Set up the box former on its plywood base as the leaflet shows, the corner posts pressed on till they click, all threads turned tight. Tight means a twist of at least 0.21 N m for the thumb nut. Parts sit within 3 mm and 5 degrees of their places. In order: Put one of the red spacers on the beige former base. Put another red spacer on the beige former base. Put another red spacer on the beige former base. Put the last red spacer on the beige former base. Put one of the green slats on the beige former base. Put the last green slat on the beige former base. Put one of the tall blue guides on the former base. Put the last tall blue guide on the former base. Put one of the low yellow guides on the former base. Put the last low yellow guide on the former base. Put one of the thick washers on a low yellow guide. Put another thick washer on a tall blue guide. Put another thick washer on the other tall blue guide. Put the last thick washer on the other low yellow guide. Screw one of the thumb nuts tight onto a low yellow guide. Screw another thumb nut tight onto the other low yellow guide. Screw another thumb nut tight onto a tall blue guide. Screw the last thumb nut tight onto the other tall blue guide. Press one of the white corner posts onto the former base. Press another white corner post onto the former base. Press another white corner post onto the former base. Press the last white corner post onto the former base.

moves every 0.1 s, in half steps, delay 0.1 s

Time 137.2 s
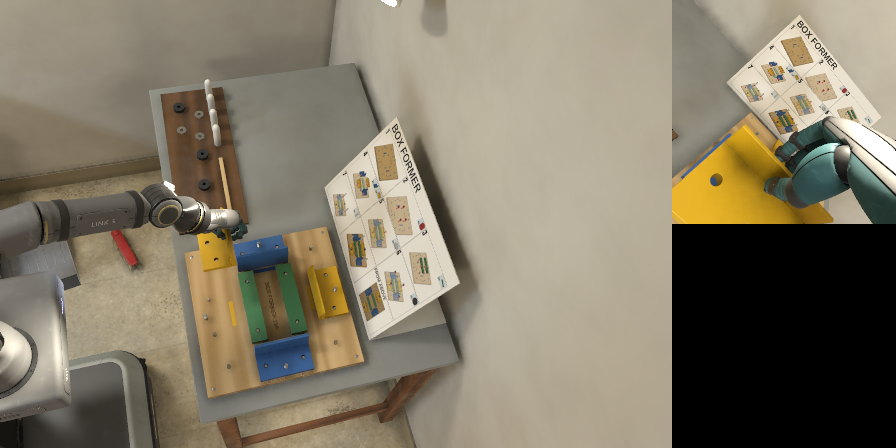C561 R468798403504600501596496526006t512530604i520549604m505549605e378727355

R501558498e500560500
R501558498e500560500
R501556498t502521491i499492497m499489494e498560499
R501548498e497560498
R501534498e497548498
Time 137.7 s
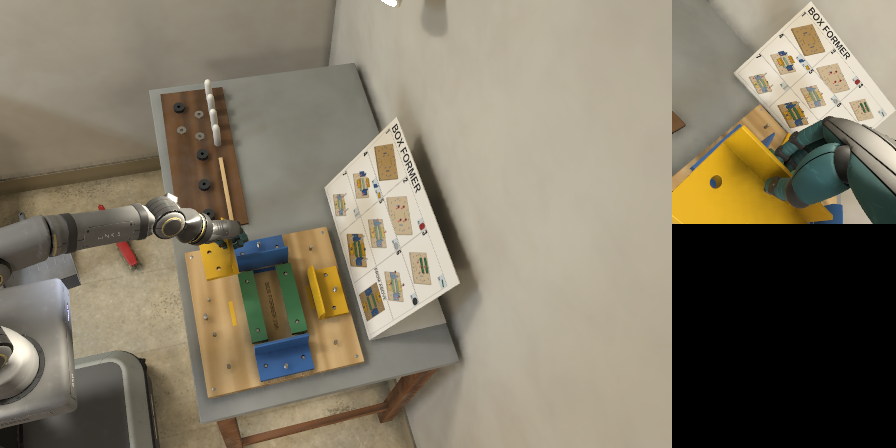C561 R468809403504600501596496526006t512530604i521549604m505549605e378739355

hold
hold
hold
hold
R498502477
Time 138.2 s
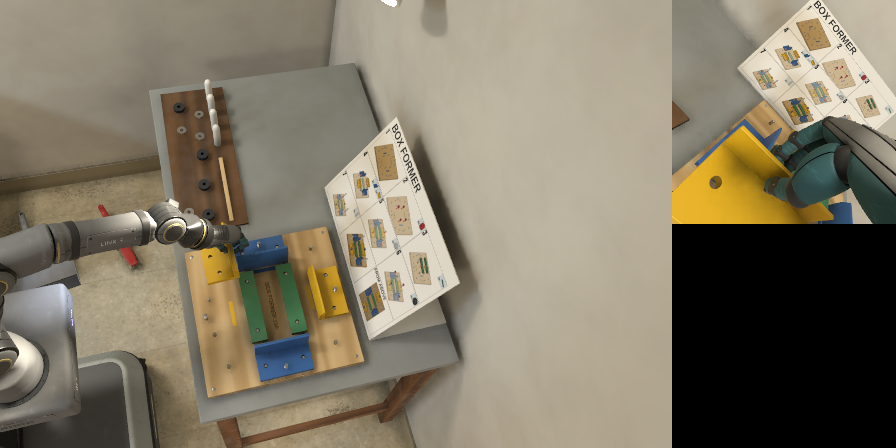C561 R469812403504600501596496526006t512530604i521549604m505549604e378742355

R498504453
R496518416501500503500
R496534391
R496550380499502504500
R495558381
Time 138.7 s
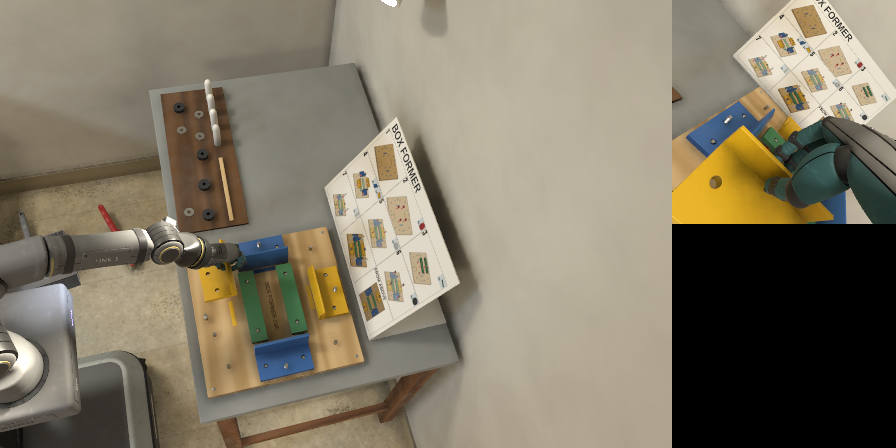C561 R468816389503600501596497526006t512530604i521549604m505549604e375740349

R497558404t503522491
R497556428
R499540458
hold
hold
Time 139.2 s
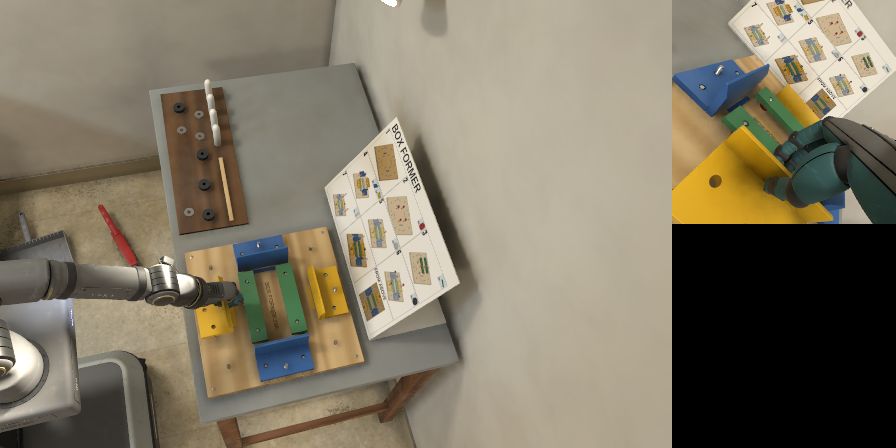C561 R467825376502600501597498526006t512530604i521549604m505549604e376740346

R501502496499500502500
hold
hold
hold
R502506504498502503500
R503514507497502505500
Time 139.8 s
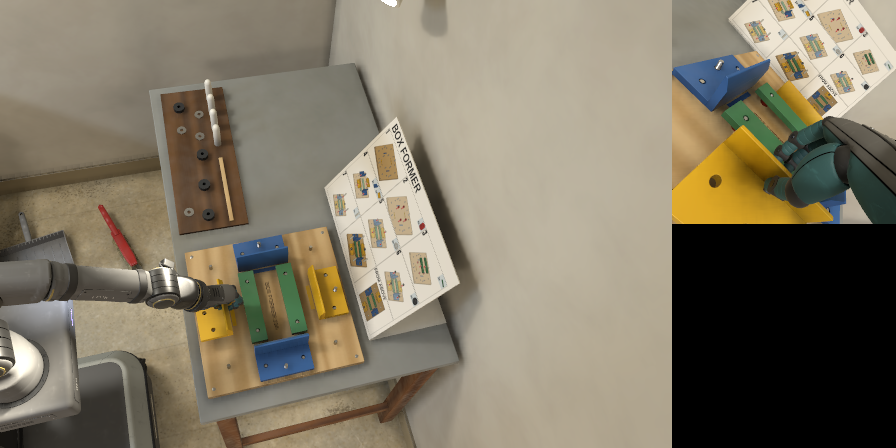C561 R467826375502600500597498526006t512530604i521549604m505549604e377740347

R503518507
R502516504498502503500
R502516501
R502514501
R503516499t503521491i498493498m499490495
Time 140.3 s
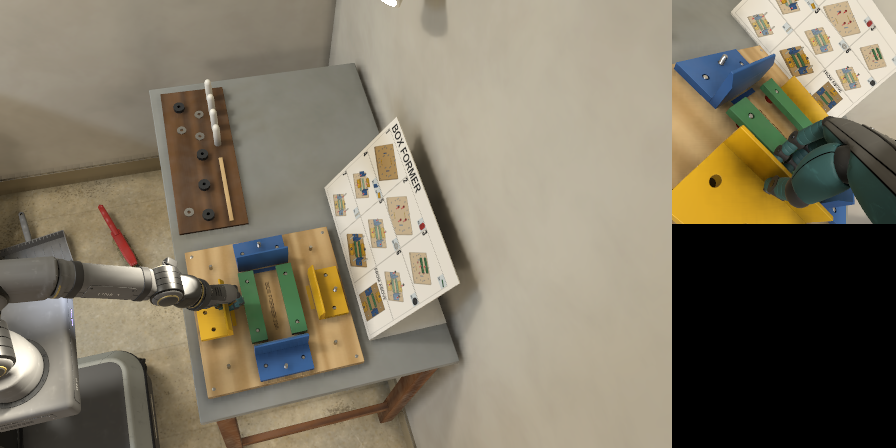C561 R467829376499600499597501524006t512530604i521549604m505549604e379741348

R503516499
R501518498
R501518498
R500518500
R500518500
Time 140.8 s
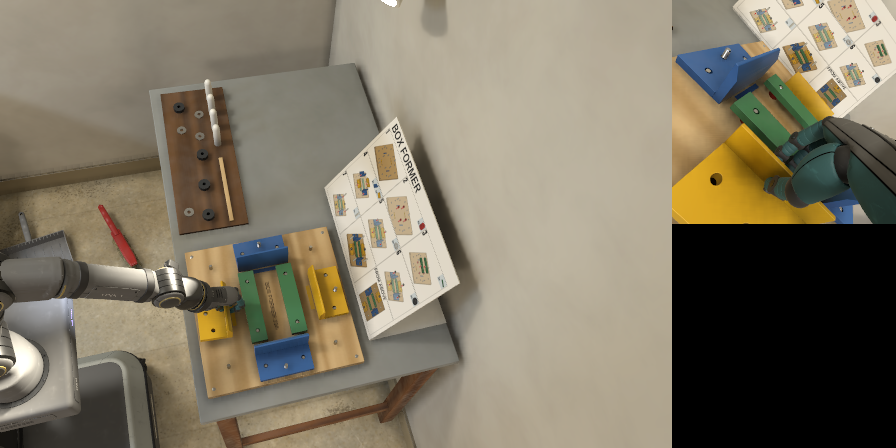C561 R467832376499600499597501524007t513530604i520550605m504549604e380742349

R500518500t503520491i498491496
R500518500
hold
Rt503522490m501489495
R501502498t503525488i498490496m501488494
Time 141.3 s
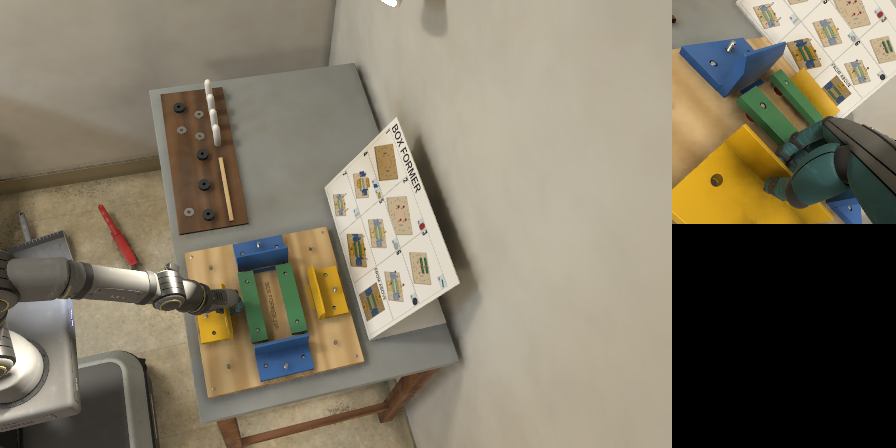C561 R467835376499600499597501524006t512530604i520549605m504549604e382743350

Ri498489496m500487494
Rm499487493
hold
Rt502519492i499492497m499490495
Rt501507498i499497499m499497499
R501498498t500499500i500501500m499500500
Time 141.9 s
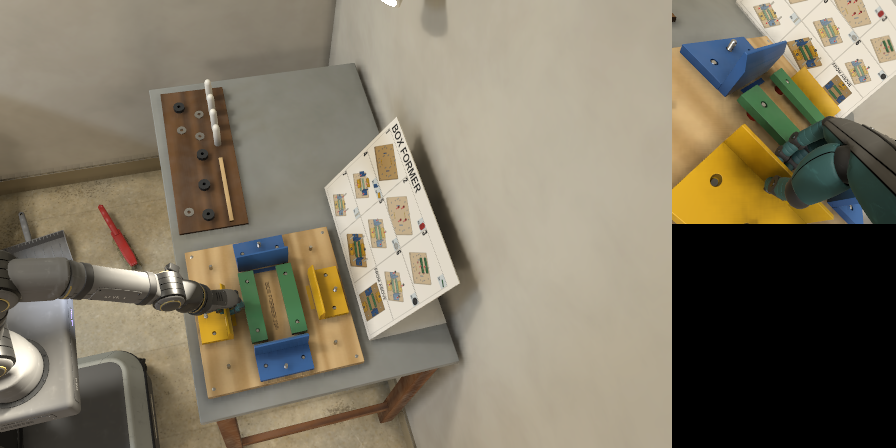C561 R467836376499600499597501524007t512530604i520549605m505549605e382743350

Rt500499500i500502500m500501500
Rt500499500i500502500m500502500
R500494500t500499500i500503500m500503500
R500490500t500495499i500505500m500505500
R500474500t500494499i500504500
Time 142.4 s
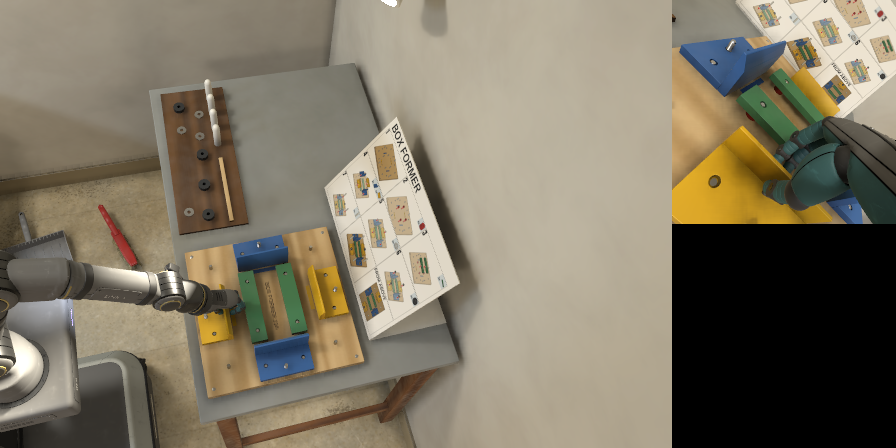C561 R467835376499600499597501524014t512526604i520553605m505553605e381743349

R501464498t500495500
R501466498t500498501
hold
Ri500501500m500501500
hold
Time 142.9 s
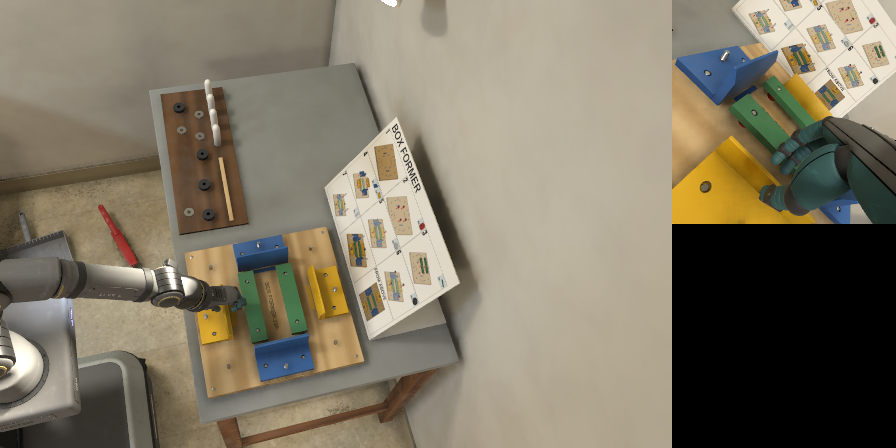C561 R467830376499600499597501524021t512522605i520556605m505556605e379742348

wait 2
Rt501496501i500505502m500497498
Rt500487502i498515503m499487489
Rt500476501i496525501m499481474
Rt500472498i496526498m500484464
Rt501479497i495518496m501493470
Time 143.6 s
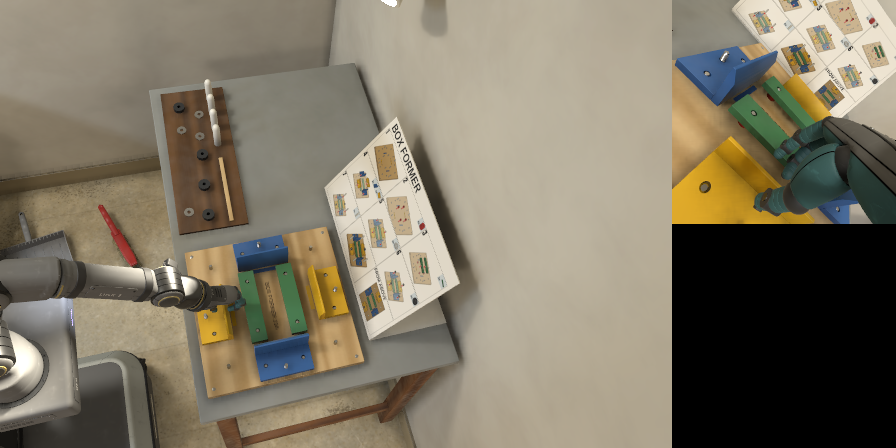C561 R467830376499600499597501524034t512511607i518571608m504544593e379741348

Ri496509497m501498486
Rm501499495
Rt500498499m500500497
R500496500t499502501i499497501
R500474500t500507501i500492501
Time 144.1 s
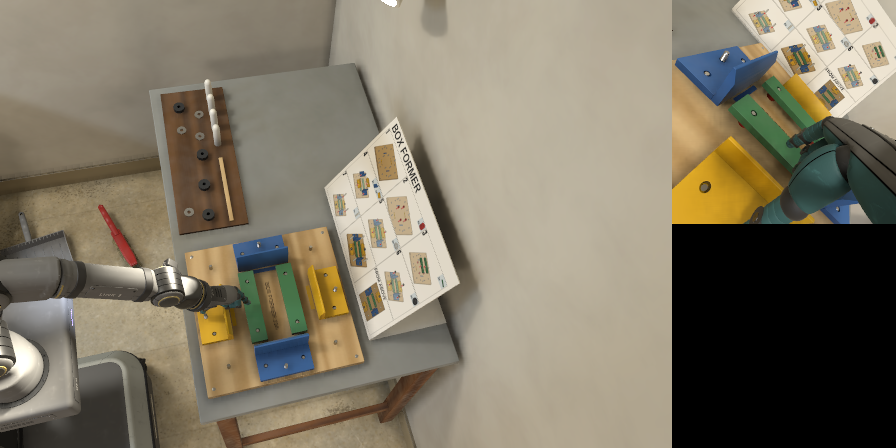C561 R467830376499600499597501524060t513490603i513589604m505536563e379741348

R500450500t500511497i500488496
R501432498t500514491i500488492
R501430498t500512487i500489486
R501448498t500509494i500496498
Rt500512498i501488497m500500498
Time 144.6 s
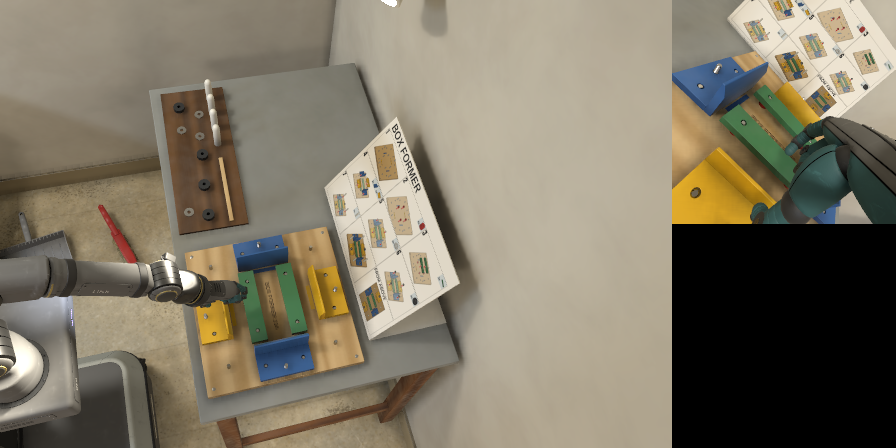C561 R467821376499600499597501524034t513507595i513571595m505537562e375740346

Rt500500498i500499497m501500500
Rt500503499i501495498
Rt501512497i502489497m500500498
Rt499497498i499503498m500500501
Rt500502497i500498496m499500500
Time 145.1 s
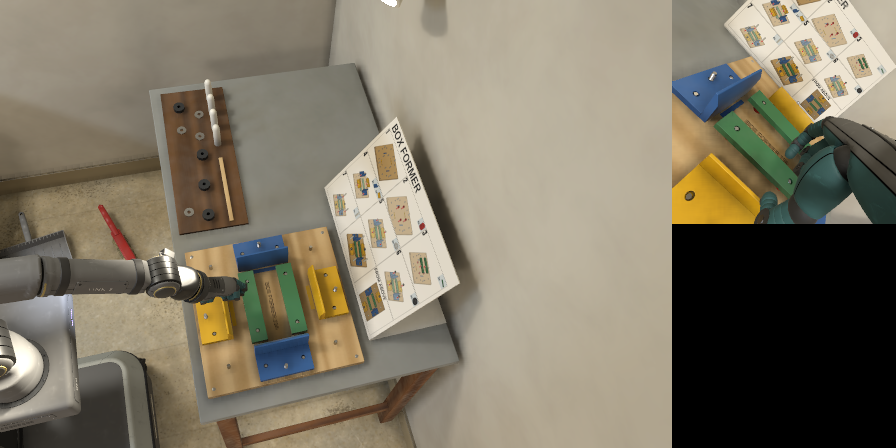C561 R467818376499600499597501524018t514518593i514560593m506537561e374740346

Rt499491498i498510498m500500502 B502505500
Ri499506500 B507515500
B513526500
B518536499
B522545499
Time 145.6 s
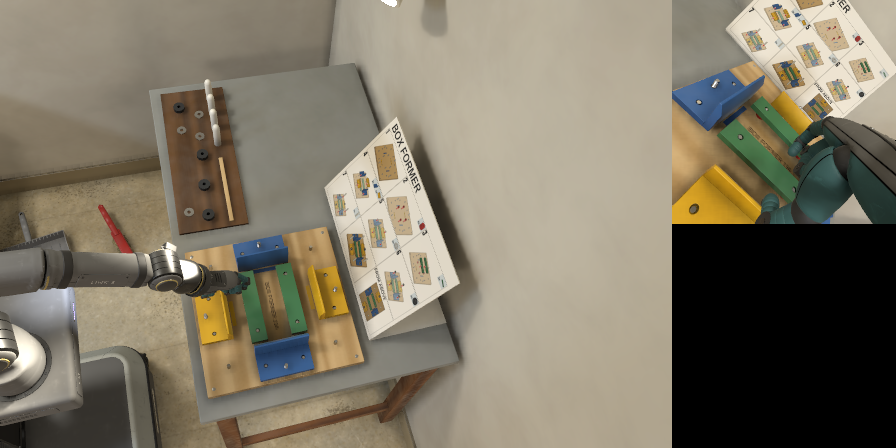C561 R469818383499600499597501524031t513510591i513570591m505537563e376740356

B525553499
B528559499
B530563499
B531565499
B531564499
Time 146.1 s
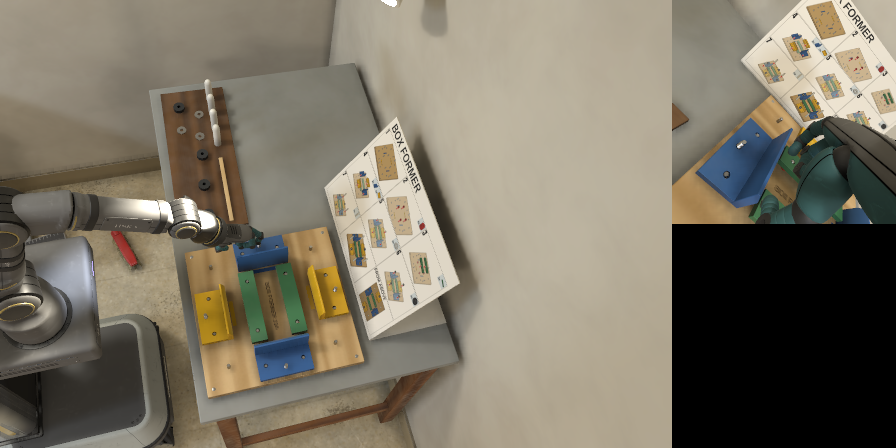C561 R474818410499600499597501524031t513509591i513570592m505537563e381740381

B530561499
R501498498 B527556499
B524550499
B520542499
B516533500
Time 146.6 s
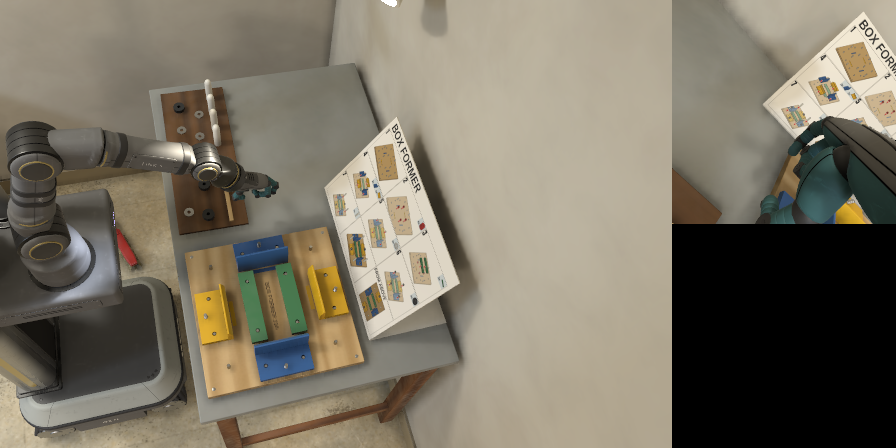C561 R481818445499600499597501524031t513509591i513570592m505537563e388740417

B511522500
B505511500
hold
hold
hold
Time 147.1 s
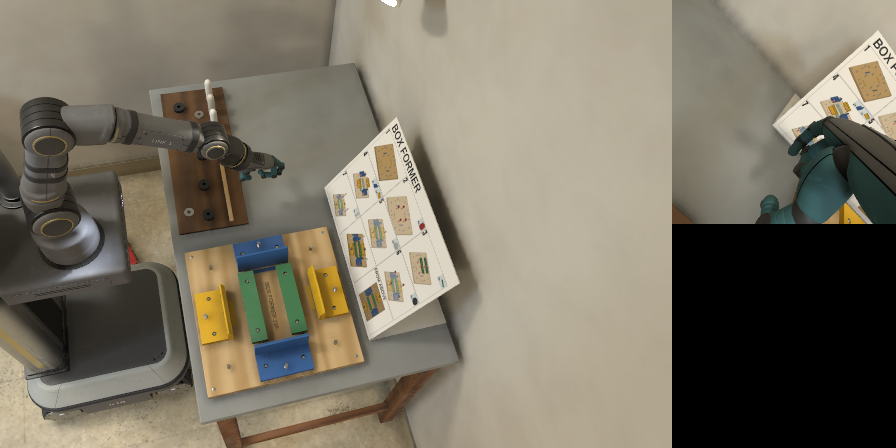C561 R482818453499600499597501523031t513509591i513570592m505537563e389740424

hold
R489486512500510500500
R476476525500522500500
R462476539500534500500
R452486550500542500500
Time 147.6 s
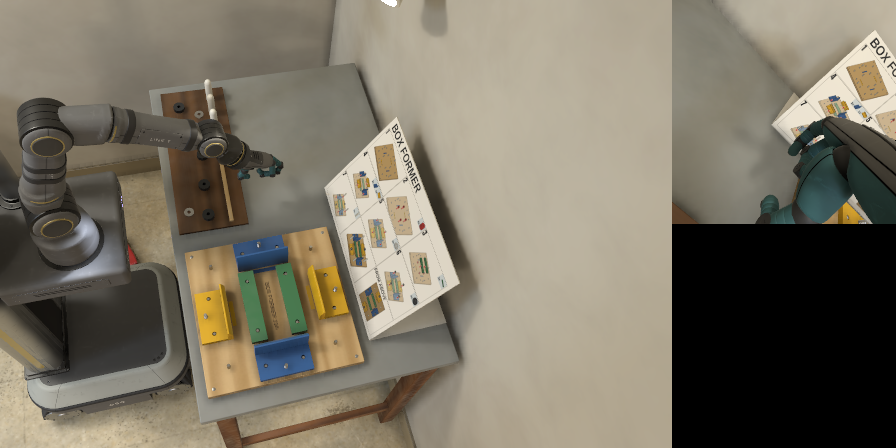C561 R480816455499600499598501518031t513509591i513570592m505537563e387739424

R448498557500548500500
R442504565500554500500
R431512574501562498500
R422518585501572498500
R409524596499580497500
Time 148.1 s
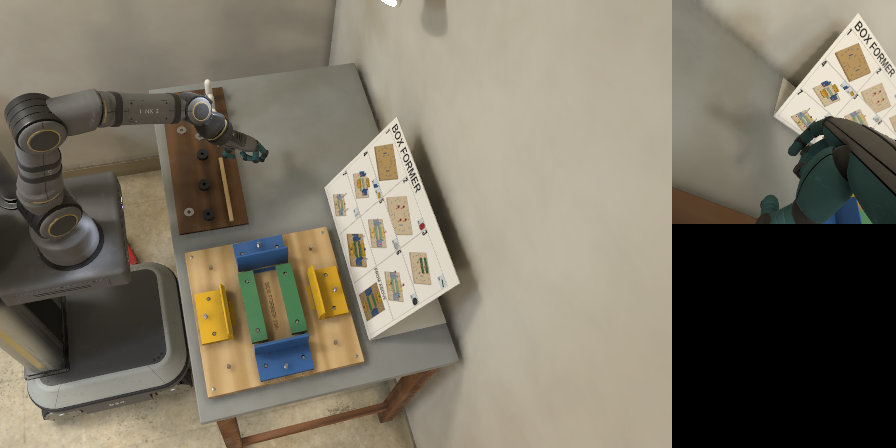C561 R469816467498600499599502485031t513509591i513570592m505537563e384739427

R403532606499588497500
R398538610499592497500
R396544609499592497500
R403548601500586500500
R411552590500576500500
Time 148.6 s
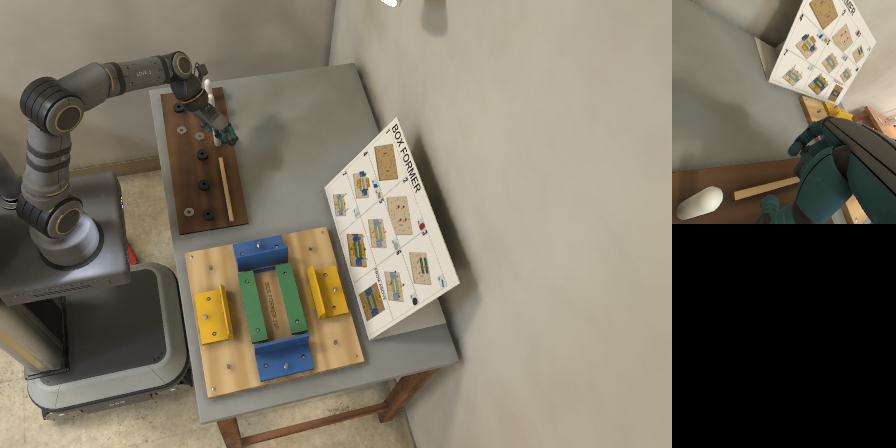C561 R451823487500600500575500434031t513509591i513570592m505537563e389746445

R428562575500562500500
R443570556500548500500
R465574534500530500500
R482570517
R494550506
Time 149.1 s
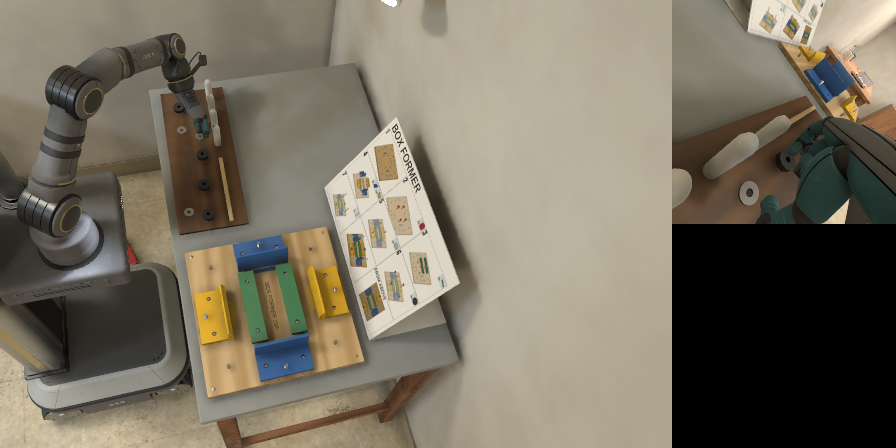C561 R439834499500600500548500412031t513509591i513570592m505537563e392754457

hold
hold
hold
hold
hold
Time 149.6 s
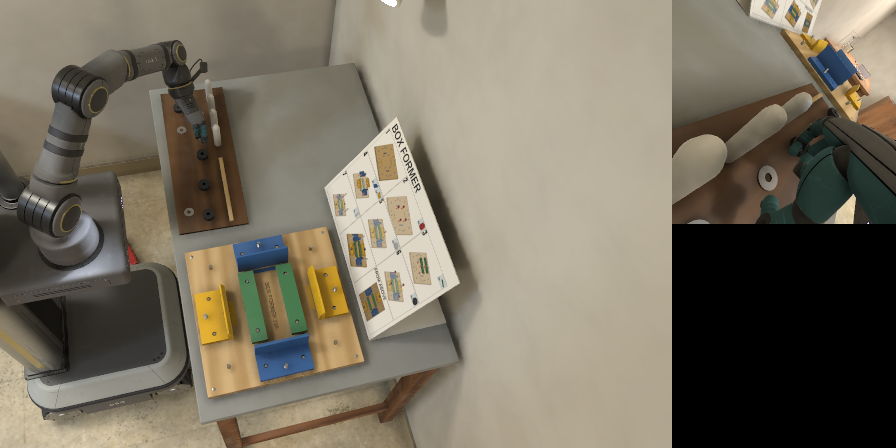C561 R438840500500600500546500411031t513509591i513570592m505537563e392757460

R501510498t501505500i501495500
R502522497
R502530497
R502528497t500504500i500495500
R501520498t500503500i500495500
Ri500495500
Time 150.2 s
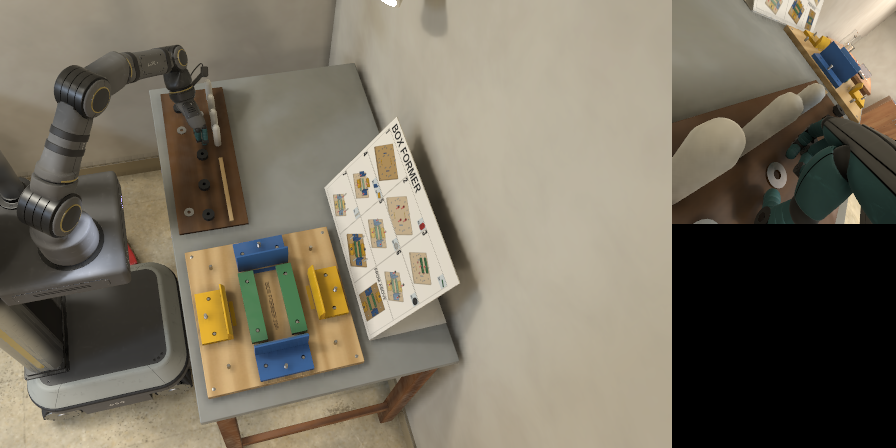C561 R439844500500600500546500411022t513515591i513563592m505537563e393758461

Rt501502500i501495500
Ri501495500
Rt501502500i501495500
Rt500504500i500495500
Rt500504500i500495500
